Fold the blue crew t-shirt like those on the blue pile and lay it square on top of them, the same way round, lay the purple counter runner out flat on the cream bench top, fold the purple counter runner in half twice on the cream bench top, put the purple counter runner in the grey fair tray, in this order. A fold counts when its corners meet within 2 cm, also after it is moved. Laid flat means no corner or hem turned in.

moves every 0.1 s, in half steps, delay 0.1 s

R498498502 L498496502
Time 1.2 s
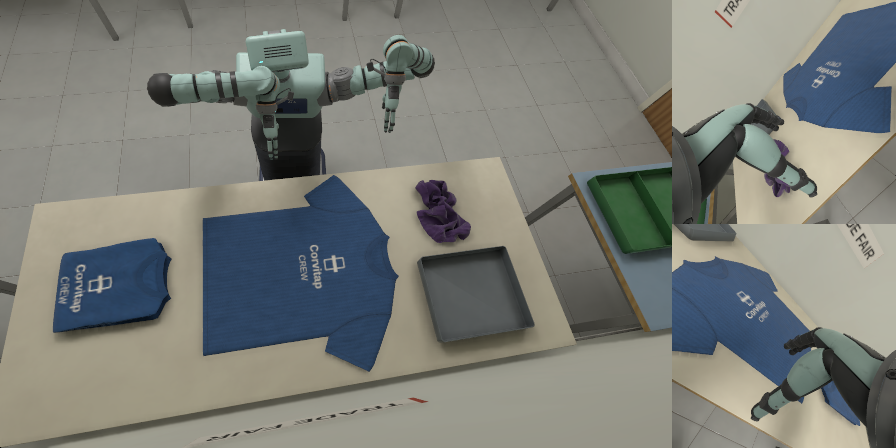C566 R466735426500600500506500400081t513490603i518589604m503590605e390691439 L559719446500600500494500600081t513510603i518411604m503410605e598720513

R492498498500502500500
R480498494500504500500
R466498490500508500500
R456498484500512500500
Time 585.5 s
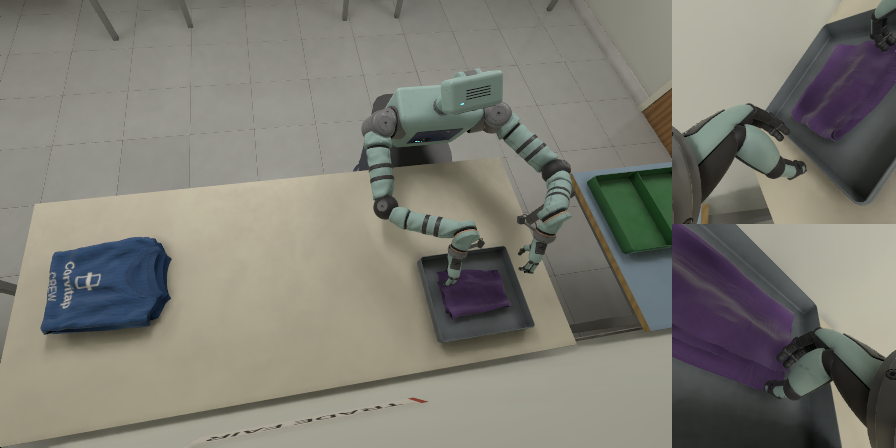C566 R623793329499600498479498402031t512518605i518561605m503561605e565770388 L683770338499600501509499600042t512488605i518433606m504433606e723750420

R498506502498500500500
R498504504
hold
R498502502t500502500i500498500m500499500
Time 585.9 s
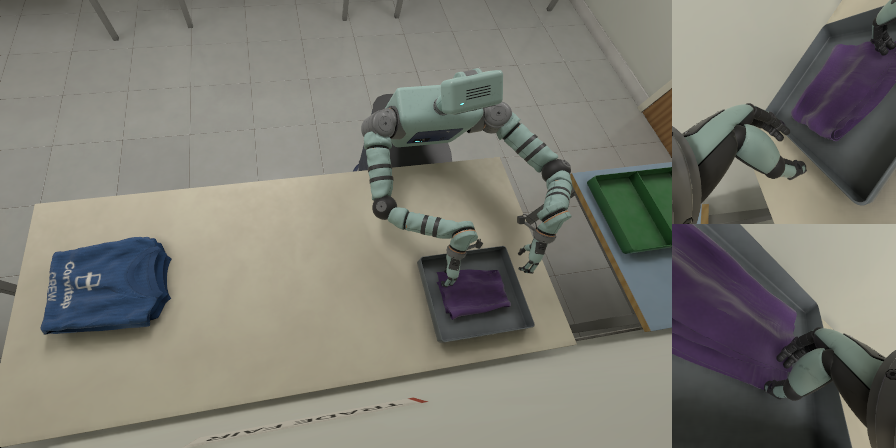C566 R623794329499600496479496402031t512517605i518561605m503561605e564771389 L683770338499600501509499600042t512488605i518433606m504433606e723750420

R498502504t501506499i500497500
Rt501512498i499494499m500497500
R500502506502500500500t501518495i499489497m500494498
R500502508t502519494i499486496m500493498
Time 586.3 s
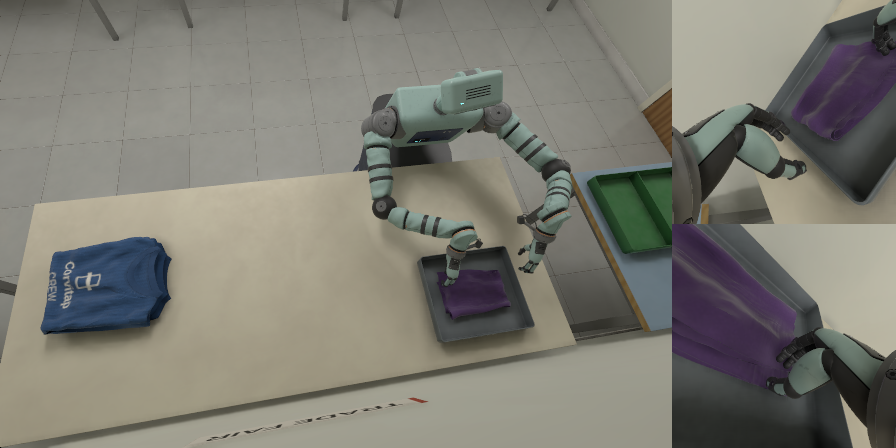C566 R623795329499600496479496402021t513525603i518558605m503559605e564771389 L683770338499600501509499600042t512488605i518433606m504433606e723750420

R500500508t501514495m500494499
R500498508t501508497i500493498m500495499
R500498508502500498500t500505499i500495499
R498498508t498487505i501504503m500500502
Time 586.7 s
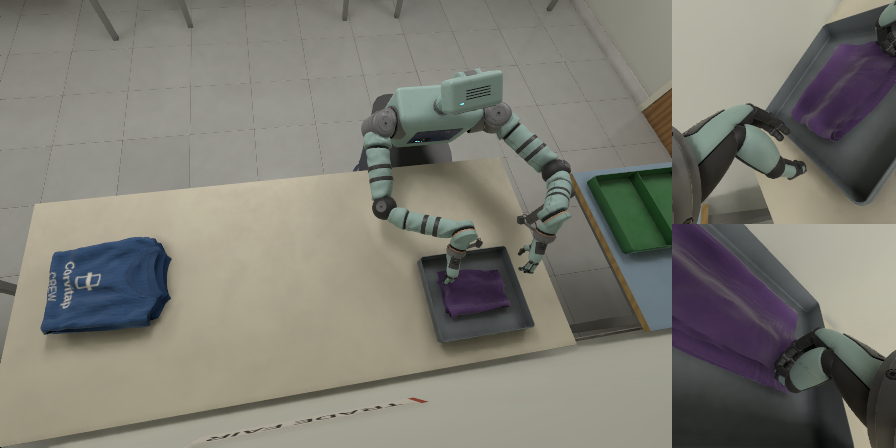C566 R624795330499600497479497402000t514540599i517548602m503552603e565772389 L683770338499600501509499600042t512488605i518433606m504433606e723750420

R498498508502500500500t499491504i500505502m500503502
Rt500499501i500500501m500500501
R500500506t500496502i500500501m500498501
Rt500502500i500499500m500499500
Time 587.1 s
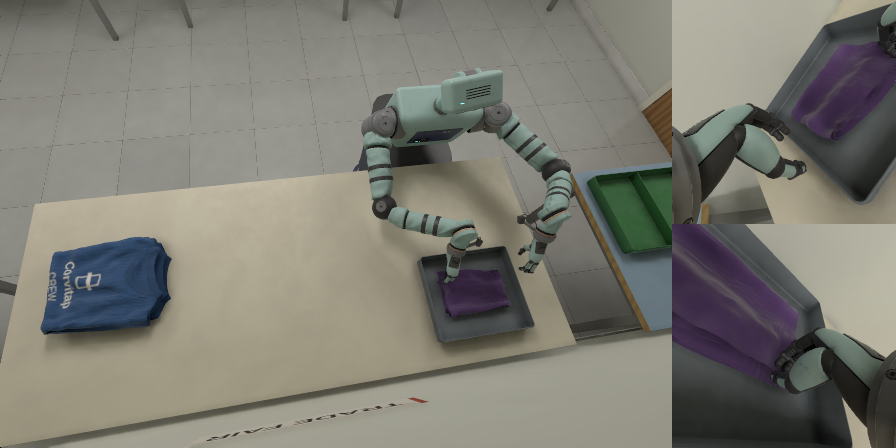C566 R624795331499600498479498402006t513533602i517550604m503553604e565772389 L683770338499600501509499600042t512488605i518433606m504433606e723750420

R498502506t501510497i500493498m500496499
R498502506502500500500t500497501i500500501m500499501
Rt500499500i500499500m500499500
Rt499492502i500502501m500500501
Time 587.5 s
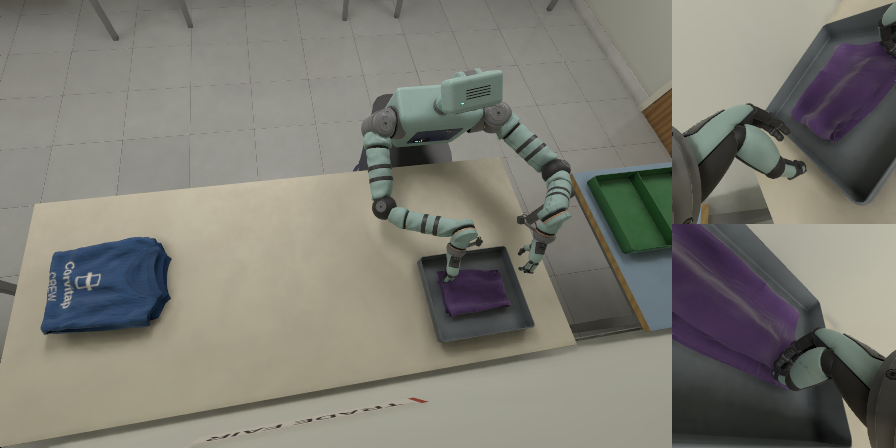C566 R624795332499600498479498402004t513533603i517549605m503551605e565772389 L683770338499600501509499600042t512488605i518433606m504433606e723750420

hold
Ri501502501
Rt500498501
Ri501503501
Rm501499500
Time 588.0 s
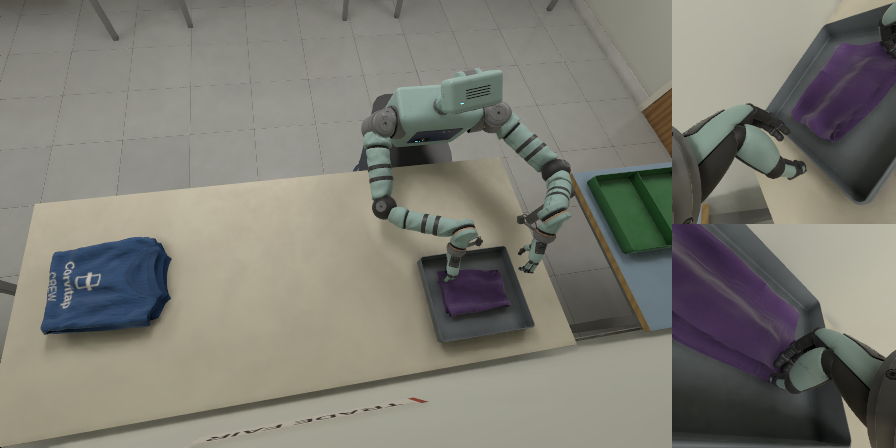C566 R624795332499600498479498402009t513529605i518549605m504550605e565772389 L683770338500600501509499600042t512488605i518433606m504433606e723750420

R500502502i500503501
hold
R500502500500498500500t500497500i500506501m500502501
R500502498500492500500i500507501
R498500496500490500500t500496500i500510501m500505501
R498500496500488500500i500509501m499506501
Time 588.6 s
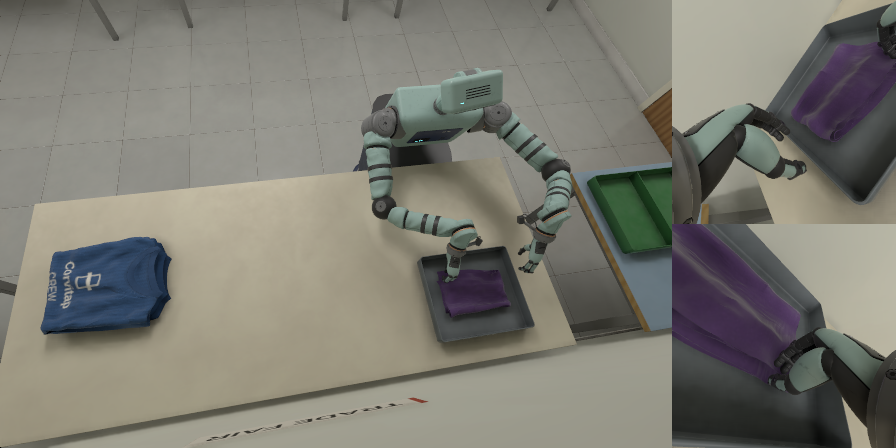C566 R624795331499600498483498401013t512526605i518553605m504551605e564772389 L683770338499600501509499600042t512488605i518433606m504433606e723750420

R498500496500488500500t500496500i500510501m499508501
R498500496500488500500m499508501
R498500496500488500500t500496500i501508500m500509500
R498500496500490500500t500496500i501507500m500508500
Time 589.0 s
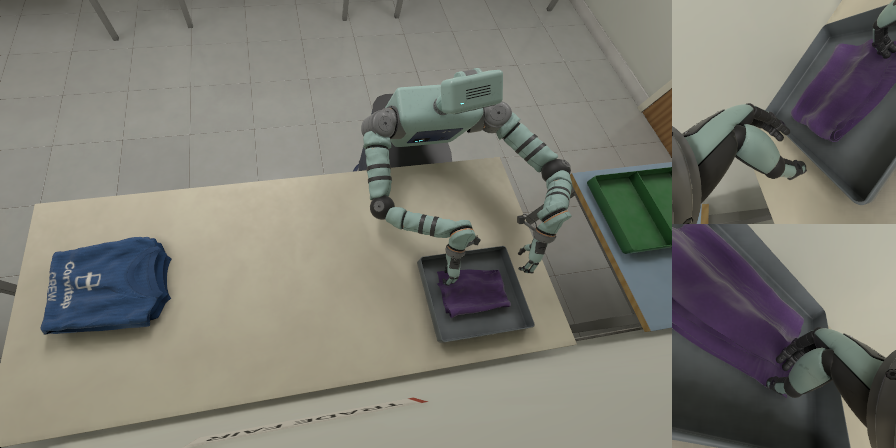C566 R624794330499600498491498400023t512522605i517559606m503557605e562771389 L683770338499600501509499600042t512488605i518433606m504433606e723750420

R498500496498490500500t500495500i501508500m500508500
R500500496498488500500m500506500
R500500496500488500500t500495500i500507500m500507500
R500498496500488500500
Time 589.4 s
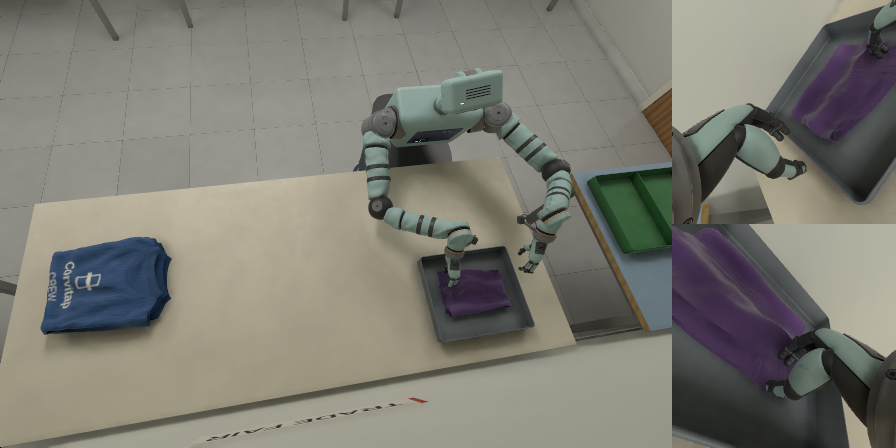C566 R624795329499600497500497400035t512518605i518565605m503565605e561771389 L683770338499600501509499600042t512488605i518433606m504433606e723750420

R500498496500490498500t501496500m501503500
Ri500501500
R498496502500500500500t501506499i500498500
R498490502t501514498i500492500m500496500
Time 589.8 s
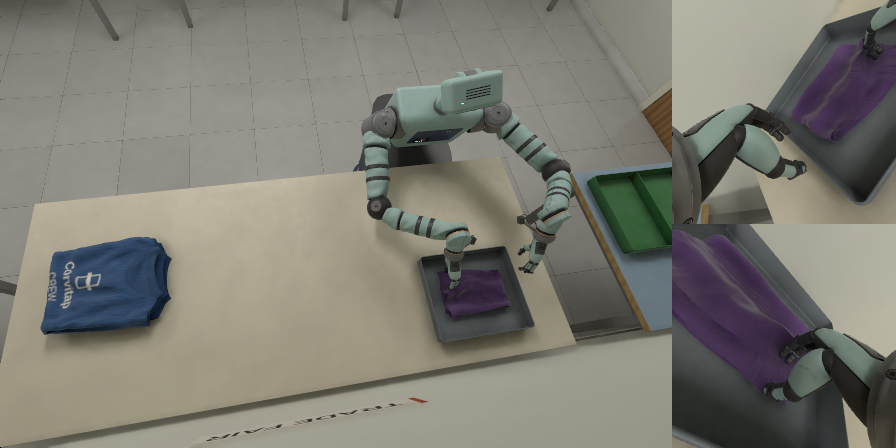C566 R625795328500600497505497400041t513515604i518569605m504568605e560771388 L683770338500600501509499600042t512488605i518433606m504433606e723750420

R498484502t501521495i499487498m500493499
R498478502t501519495i499487498m500493499
R496478500500498500500t499490502i500501501m500497501
R492480496502494500500
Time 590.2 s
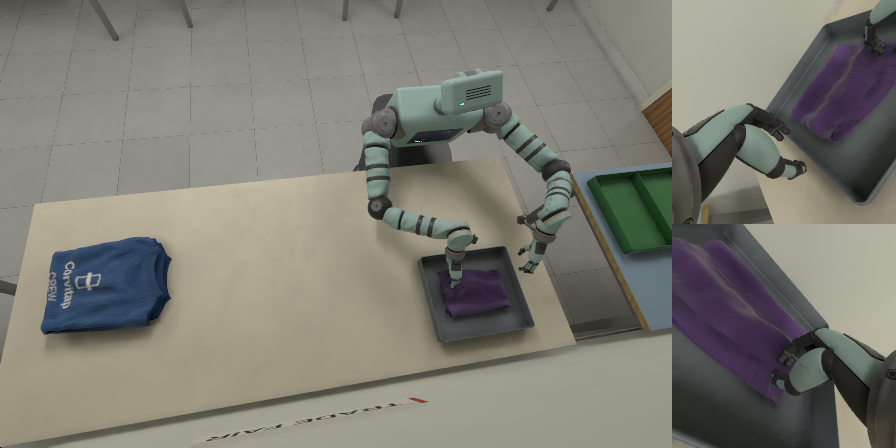C566 R624791328500600497505497400014t514532601i517557604m504562604e560769388 L683770338499600501509499600042t512488605i518433606m504433606e723750420

R490484494502492500500t499486503i501504501m500499501
R488486492502494500500
R488486490502494500500t500501500i500498500
R488484492502492500500t501506499i500495499m500498499
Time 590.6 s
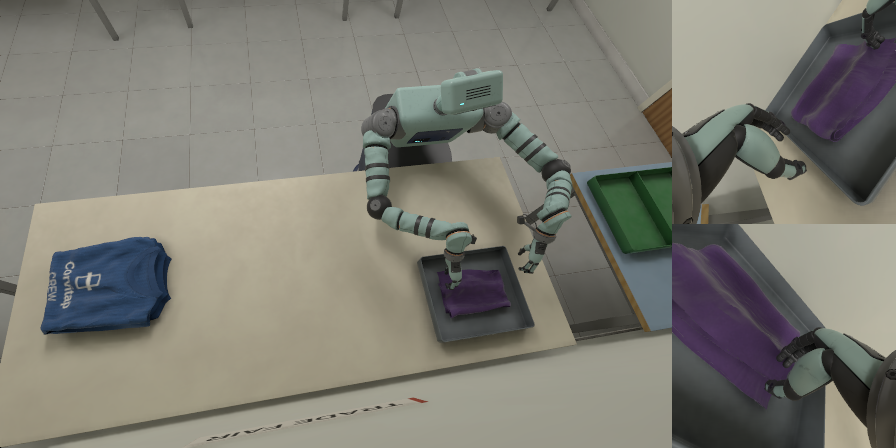C566 R622788326500600499511499401029t512519604i518560605m504561605e559767387 L683770338500600501509499600042t512488605i518433606m504433606e723750420

R490486494502492500500t500502500i500498500m500498500
R492490496502494500500t500504499i500497499
R492492498t501511497i499493498m500496499
R496494500t500501500i500499500m500499500
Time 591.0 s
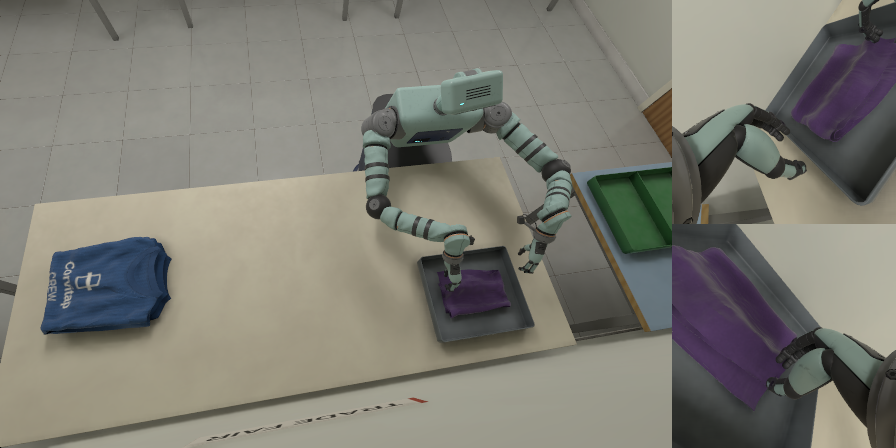C566 R621787324499600500515500401022t513523604i518557605m504559605e558766387 L683770338500600501509499600042t512488605i518433606m504433606e723750420

Rt500505499i500497499m500497499
Rt499493502i500504501m499500500
hold
hold
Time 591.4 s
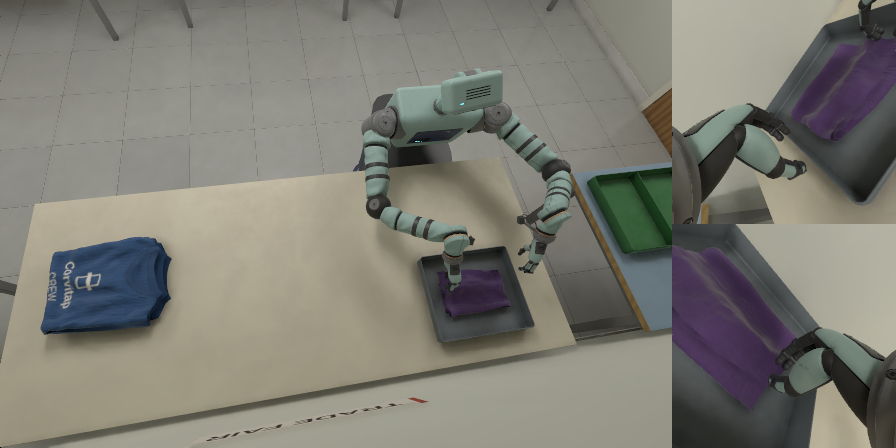C566 R621787324499600500515500401020t513523604i518556605m503557605e558766387 L683770338500600501509499600042t512488605i518433606m504433606e723750420

Rm500501501
R498498500
hold
hold
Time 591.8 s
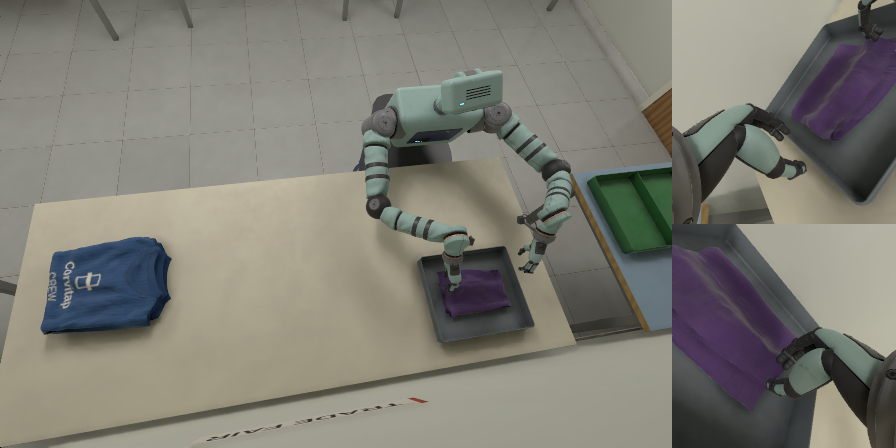C566 R621787324499600500515500401024t512521604i517557605m503558605e558766387 L683770338500600501509499600042t512488605i518433606m504433606e723750420

hold
R496496500498502500500t500497500i500503500m500503500
R494498496498506500500
R492500490496512500500t500495500i500505500m500505500
R492500486496514500500t500498500i500502500m500502500
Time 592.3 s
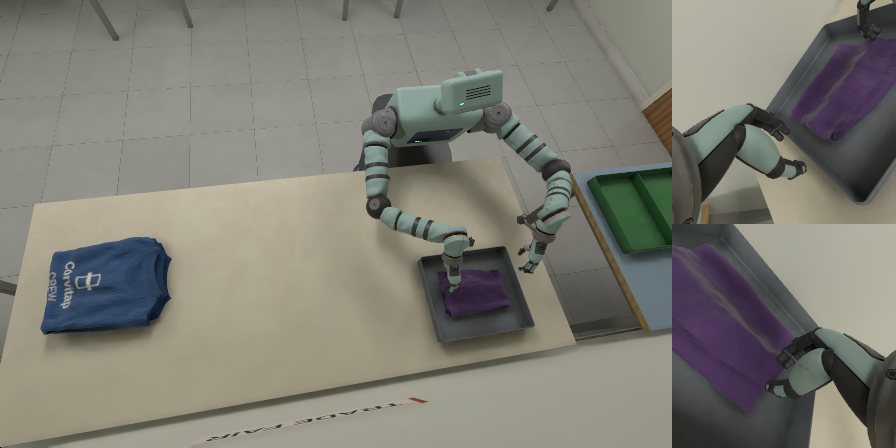C566 R620787322499600498510499401030t512518604i517561605m503561606e558766387 L683770338500600501509499600042t512488605i518433606m504433606e723750420

R490500486496514500500t501495500i500505500m500505500
R490500486494516500500t501497500i500502500m500502500
R490500486494516500500t500493500i500506500m500506500
R490500486494516500500t500498500i500502500m500502500
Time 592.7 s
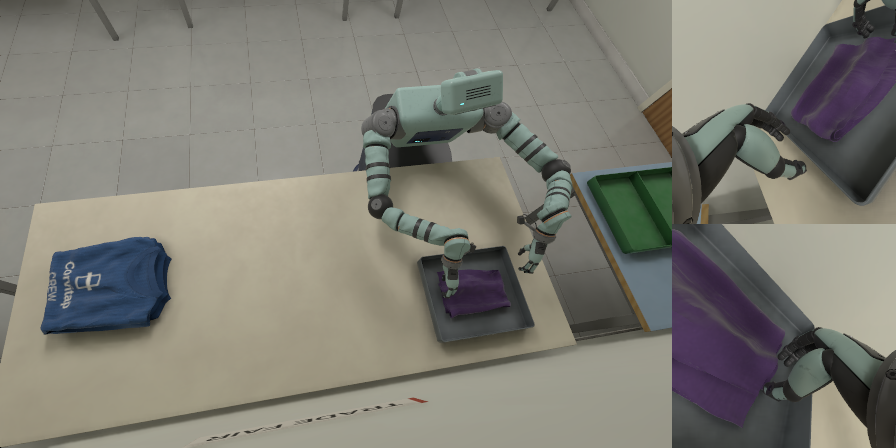C566 R618788318499600495499495400039t513514604i518565605m503565606e560765387 L683770338500600501509499600042t512488605i518433606m504433606e723750420

R490500486494516500500t500494500i500506500m500506500
R490500486494514500500t500498500i500502500m500501500
R490506486496514500500t500494500i500506500m500506500
R492510490496512500500t500495500
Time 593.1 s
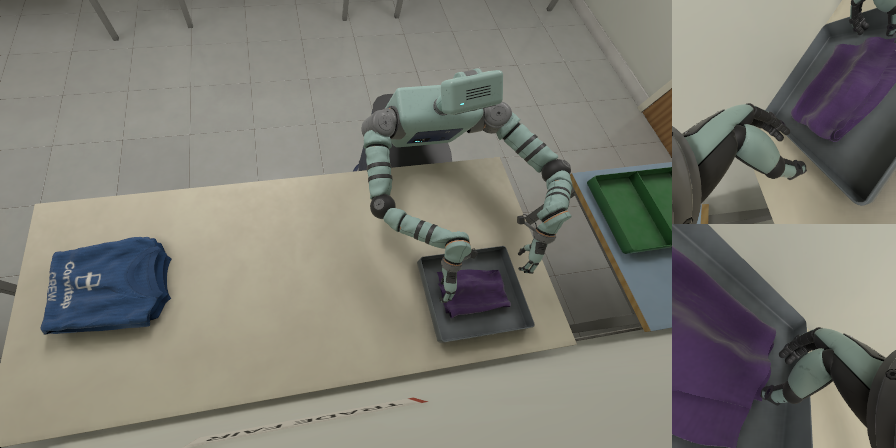C566 R616789314498600492487492401048t513509605i518570605m503570606e562765387 L683770338500600501509499600042t512488605i518433606m504433606e723750420

R494514496
R496516502
R498514502
R498508502
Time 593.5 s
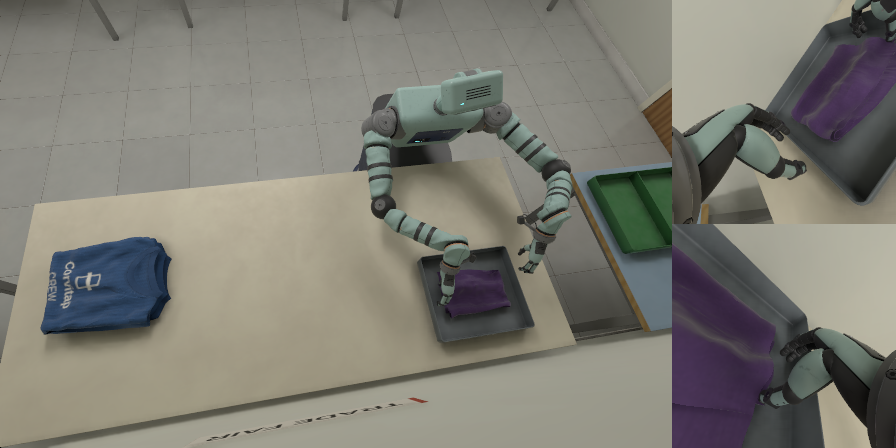C566 R616793313498600491485490402056t512505605i518573605m503574606e562766387 L683770338500600501509499600042t512488605i518433606m504433606e723750420

R498504504e502496498
R498502504
R498502502
R498502504500502500500
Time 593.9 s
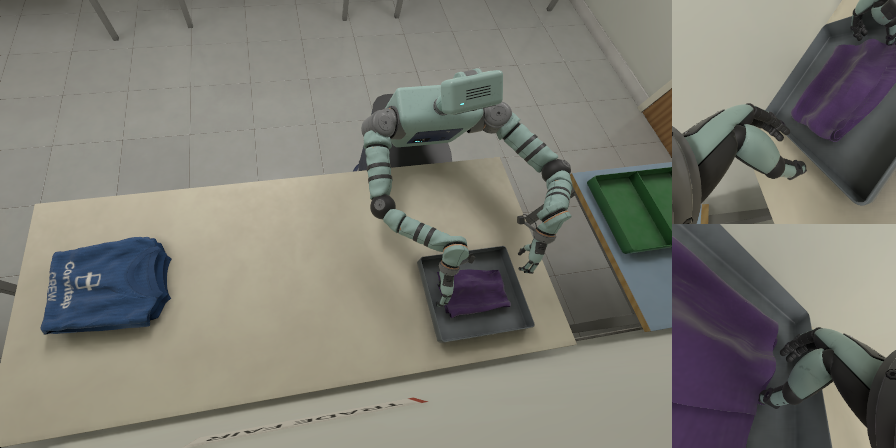C566 R616794313498600490485490402056t512505604i518573605m503574606e562766387 L683770338500600501509499600042t512488605i518433606m504433606e723750420

hold
R500502506
R500502510500502500500
R498500512
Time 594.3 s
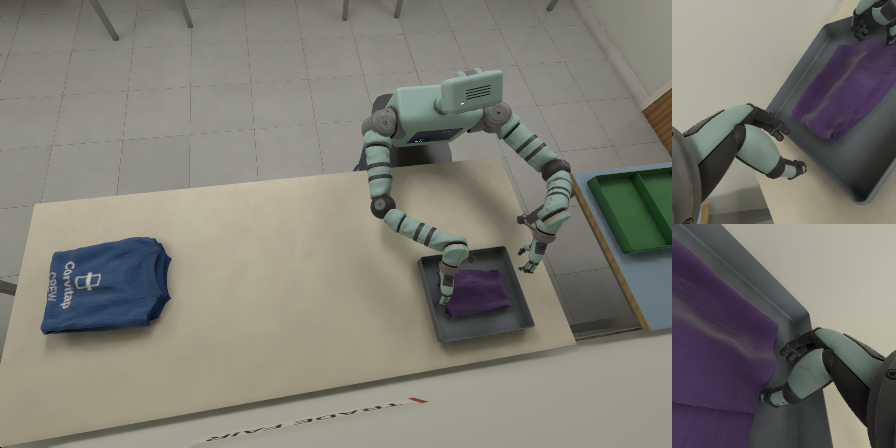C566 R616794314498600491483491402053t512508604i518573605m503574606e562767387 L683770338499600501509499600042t512488605i518433606m504433606e723750420

R498500514500504500500t501496500
R500500516
R500500516498504500500t500494500
R500500516498504500500t500493500
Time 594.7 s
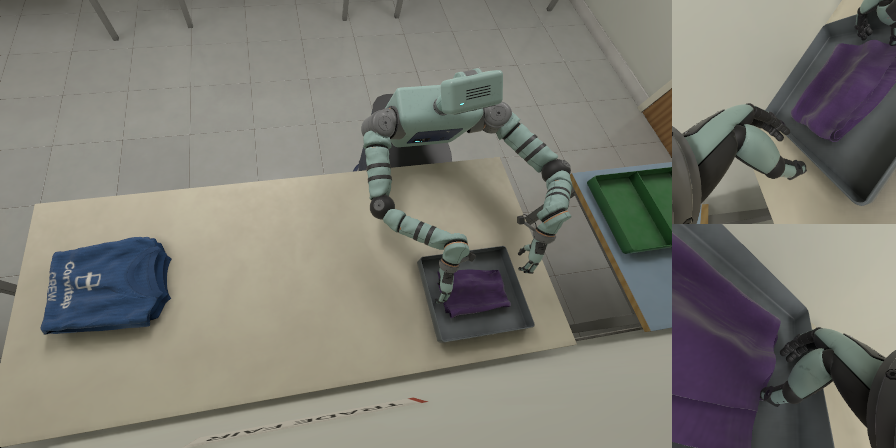C566 R615794316498600491480490402053t513508604i518573605m503574606e561768387 L683770338500600501509499600042t512488605i518433606m504433606e723750420

R500500516500504500500
R500500516500504500500t501493500
R500500516500504500500
R500500516500504500500t501493499
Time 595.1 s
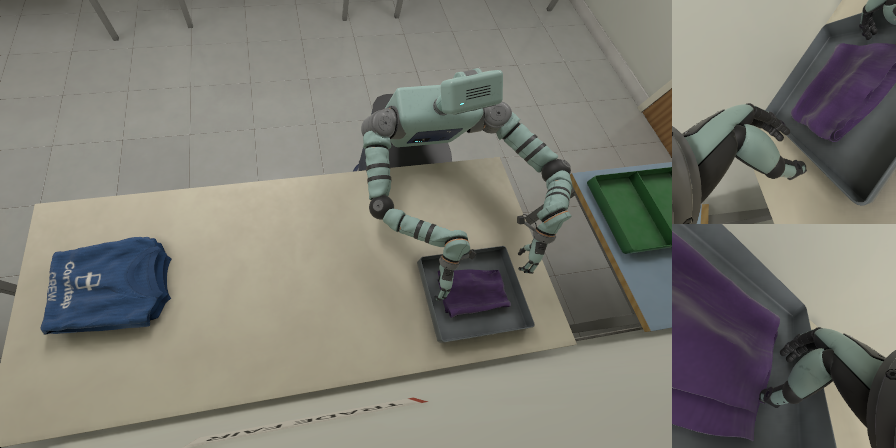C566 R615794318498600491478490403054t513506605i518573605m503574606e561769388 L683770338500600501509499600042t512488605i518433606m504433606e723750420

R500502516500504500500
R500500516500504500500
R500500516500504500500t500493500
R500500516
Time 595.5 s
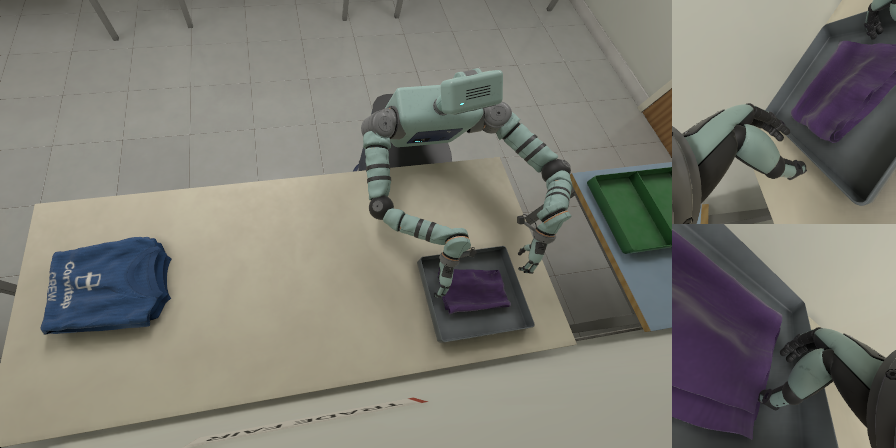C566 R616794321498600491475491404057t513504604i518573605m503574606e561771388 L683770338500600501509499600042t512488605i518433606m504433606e723750420

R498500516500504500500
R498500516
R500500516500504500500
R498500514t499497500
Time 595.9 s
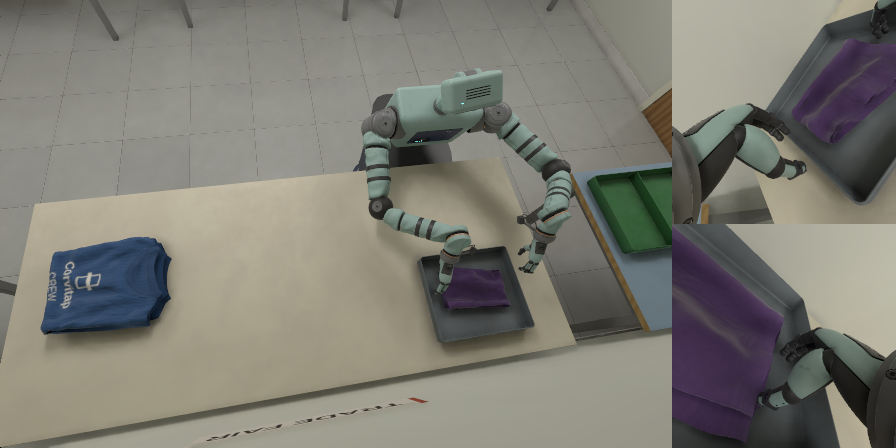C566 R616794324498600491473491404058t513503605i518573605m503574606e561772389 L683770338500600501509499600042t512488605i518433606m504433606e723750420

R498500510498502502500t499498500
R498500508498502502500
R498500508500502500500t499499499
hold
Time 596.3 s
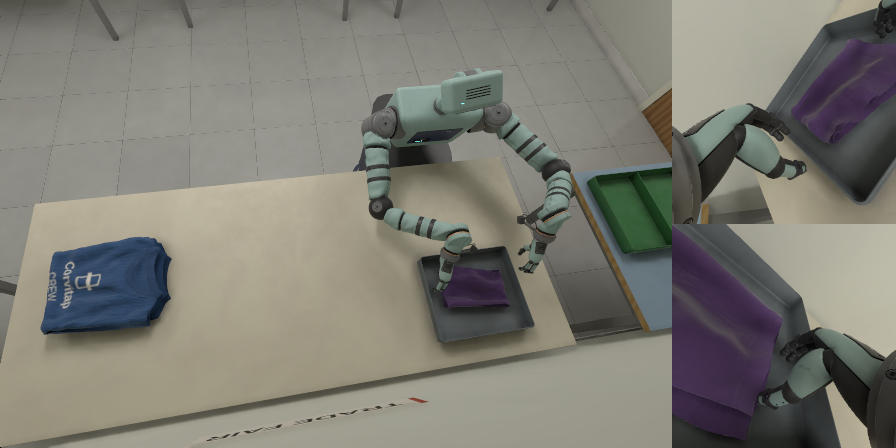C566 R616794325497600491470491405057t513504605i518573605m503574606e562773389 L683770338499600501509499600042t512488605i518433606m504433606e723750420

hold
Rt498499500
hold
R500494502
R498488502
R498482504500498500500t499500500
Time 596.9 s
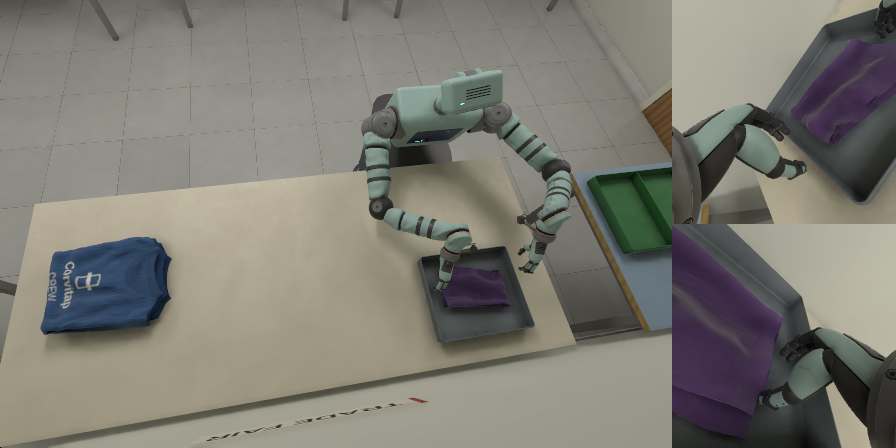C566 R616793325497600491470491405057t512503604i518573605m503574606e562773389 L683770338499600501509499600042t512488605i518433606m504433606e723750420

R500476504t500501500i500499500
R500476504502496500500t501503500m500499499
R500478506504494500500t501503500m500498499e498482494
R500478506504492498500t501506500i500496500
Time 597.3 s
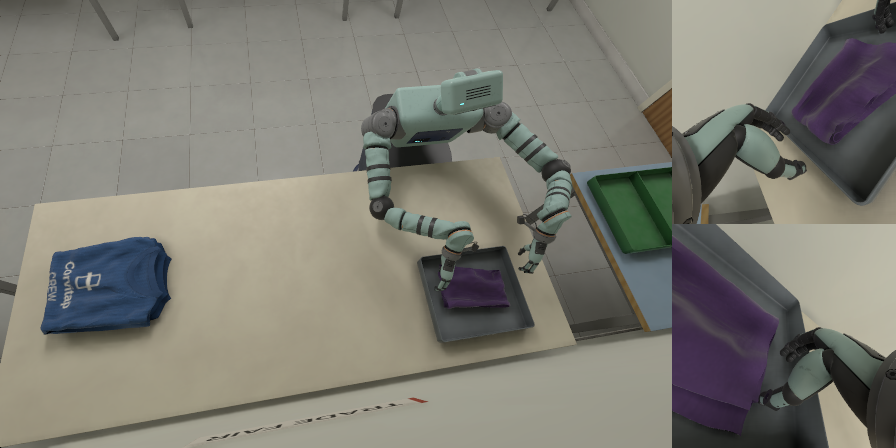C566 R616789326497600492473492404055t512505604i518573605m503573605e562770388 L683770338499600501509499600042t512488605i518433606m504433606e723750420

R500478504504492498500t500501500i500499500m500500501
R500480504504494498500t500501500m500499500
R500480504504494498500i500500501
R500482504502494500500i500499500
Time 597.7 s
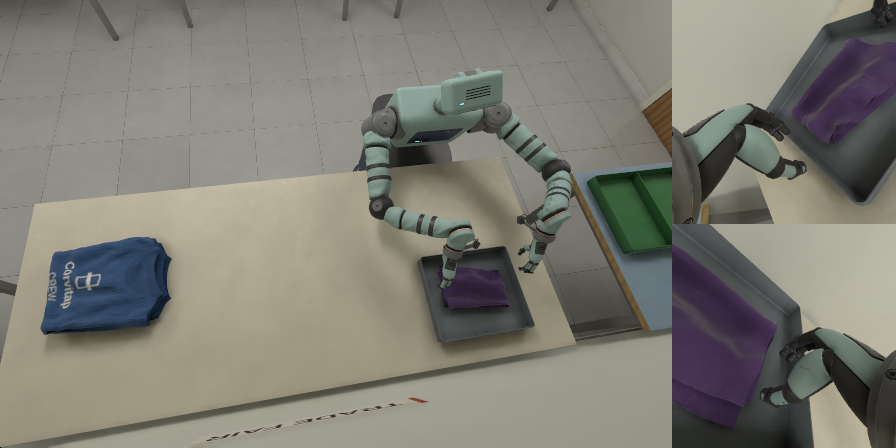C566 R616786326499600495478495403051t513508604i518571605m503572605e561768387 L683770338500600501509499600042t512488605i518433606m504433606e723750420

R500486504502496500500i500499500m500499500
hold
hold
hold
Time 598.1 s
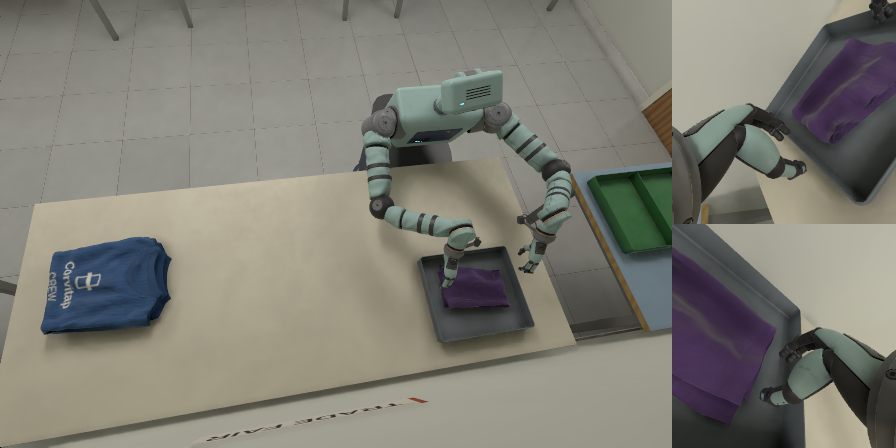C566 R617784326499600497480496402050t513508604i518570605m503571605e561767387 L683770338499600501509499600042t512488605i518433606m504433606e723750420

Rt500499501i500503500
Rt500490500i500513498m500507500
Rt498477497i500526493m500520497
Rt500469489i500533487m500529492
Rt500473487m500532487
Rt500484488i500515490
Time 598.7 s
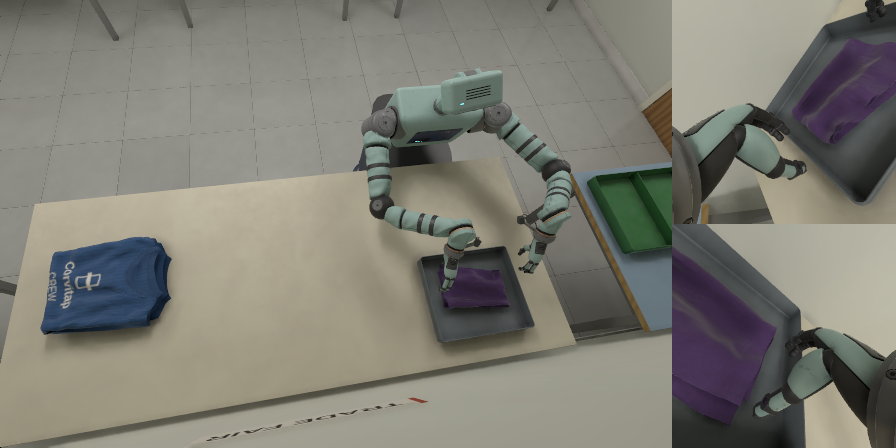C566 R617784326499600497480496402081t512481599i518601597m503594600e561767387 L683770338499600501509499600042t512488605i518433606m504433606e723750420

Rt499492492i500506495
Rm500504497
Rt501498498
R500498502500498500500t501500501i500499501m500498501
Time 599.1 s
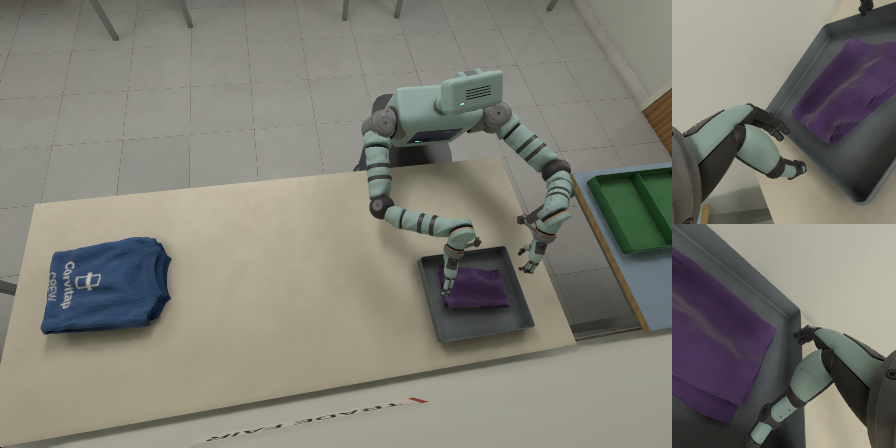C566 R617784326499600497480496402081t511469589i518610590m503611591e561767387 L683770338499600501509499600042t512488605i518433606m504433606e723750420

R500500500500496500500t501505504i500496503m500496502
R500502496502492500500t501504504i500496504m500495504
R500506494502490500500t500502502i500499500m500499500
R500508494502488498500t500504503i500497502m500498501
